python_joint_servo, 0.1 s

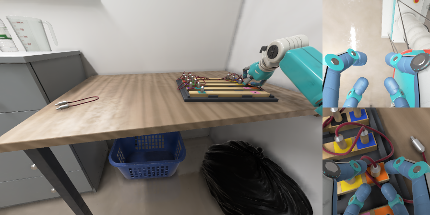R joints 29 29 19 86 6 -71 152, 597 -576 53, 66 -38 -65, -75 -37 -54, 29, tips 0 -24 122, 23 0 123, 0 18 121, -19 0 121. L joints 150 92 -112 134 -39 93 18, 232 280 309, -17 0 -99, 70 -71 -12, 34, tips 0 24 123, 24 0 123, 0 -24 123, -24 0 123. Torso joints 366. Base. Head -14 29. Camera 166 -23 204, 85 -22 -48, -25 -97 0
right.servo_j([0.502, 0.512, 0.333, 1.498, 0.112, -1.247, 2.655])
right.gripper.move(0.029)
right.move_thumb(0.000, -0.024, 0.122)
right.move_index(0.023, 0.000, 0.123)
right.move_middle(0.000, 0.018, 0.121)
right.move_ring(-0.019, 0.000, 0.121)
left.servo_j([2.622, 1.608, -1.946, 2.342, -0.685, 1.629, 0.314])
left.gripper.move(0.034)
left.move_thumb(0.000, 0.024, 0.123)
left.move_index(0.024, 0.000, 0.123)
left.move_middle(0.000, -0.024, 0.123)
left.move_ring(-0.024, 0.000, 0.123)
torso.move(0.366)
base.move(0.000, 0.000, 0.000)
head.move(-0.251, 0.498)

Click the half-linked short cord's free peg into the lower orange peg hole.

right.servo_j([0.476, 0.511, 0.342, 1.614, 0.121, -1.336, 2.651])
right.gripper.move(0.033)
right.move_thumb(0.000, -0.024, 0.123)
right.move_middle(0.000, 0.023, 0.123)
right.move_ring(-0.023, 0.000, 0.123)
left.gripper.move(0.035)
left.move_index(0.024, 0.000, 0.124)
left.move_middle(0.000, -0.023, 0.123)
left.move_ring(-0.024, 0.000, 0.124)
